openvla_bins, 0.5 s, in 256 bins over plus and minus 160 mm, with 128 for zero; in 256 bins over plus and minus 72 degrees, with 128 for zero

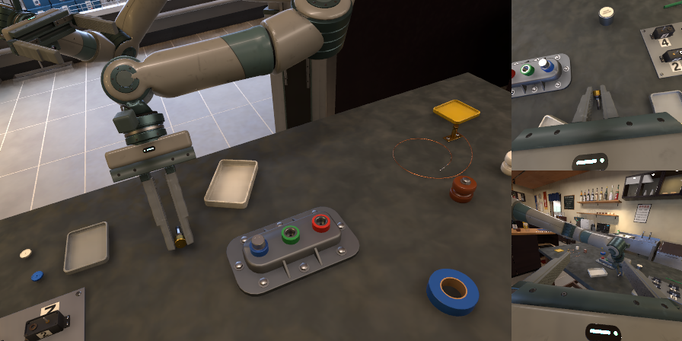R -336 -255 693, 86 31 -40, -50 63 -60, 128. L -125 111 575, 28 95 11, -94 29 -18, 19. Camera 465, -11 -75 -65

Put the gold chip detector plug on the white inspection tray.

128 128 128 128 128 128 255 149 75 139 130 148 145 0
